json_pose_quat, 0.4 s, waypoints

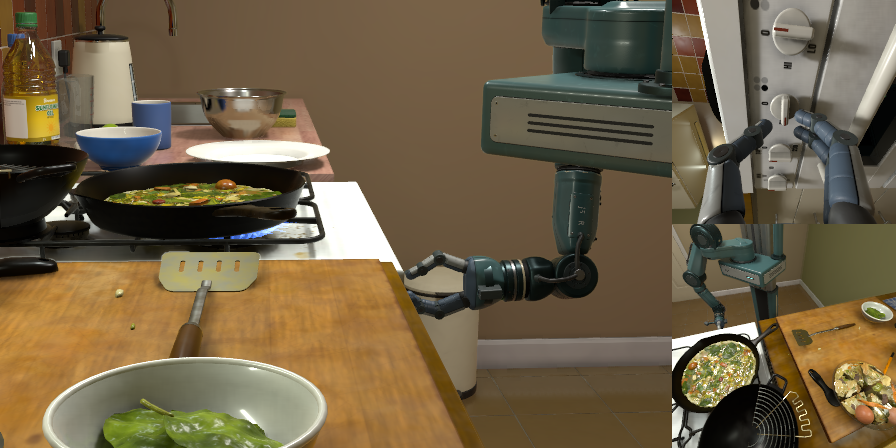R 379 -2 815, 68 73 -5, 6 -13 -99, 22, tips 0 -19 122, 10 17 123, -10 16 123. Camera -444 1058 1212, 66 -72 -22, -73 -68 1
{"arm": {"position": [0.379, -0.002, 0.815], "rotation": [0.623, -0.691, 0.220, -0.293], "gripper": 0.022, "thumb": [0.000, -0.019, 0.122], "index": [0.010, 0.017, 0.123], "middle": [-0.010, 0.016, 0.123]}}

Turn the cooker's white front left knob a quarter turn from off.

{"arm": {"position": [0.350, -0.035, 0.838], "rotation": [0.590, -0.731, 0.217, -0.266], "gripper": 0.050, "thumb": [0.000, -0.033, 0.122], "index": [0.010, 0.031, 0.123], "middle": [-0.010, 0.032, 0.124]}}
